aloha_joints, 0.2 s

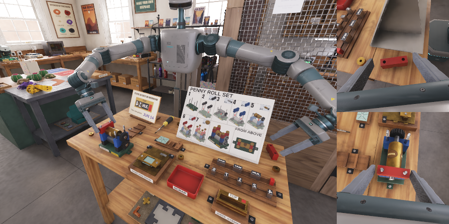R joints 82 21 -95 57 -64 63 -63, 767 -63 117, 0 50 -86, 100 -1 -1, 93. L joints 47 80 -81 45 -29 84 -124, 422 710 62, 23 -66 -72, -94 -33 0, 104. Torso joints 811. Base. Camera 1173 557 538, -76 -46 -46, -51 86 -1
[0.817, 1.396, -1.406, 0.777, -0.511, 1.465, -2.172, 0.81, 1.433, 0.368, -1.663, 0.988, -1.124, 1.098, -1.095, 0.72, 0.811, 0.000, 0.000, 0.000]

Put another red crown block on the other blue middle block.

[0.762, 1.353, -1.408, 0.749, -0.476, 1.428, -2.213, 0.81, 1.495, 0.437, -1.664, 1.122, -1.135, 1.071, -0.952, 0.72, 0.812, 0.000, 0.000, 0.000]
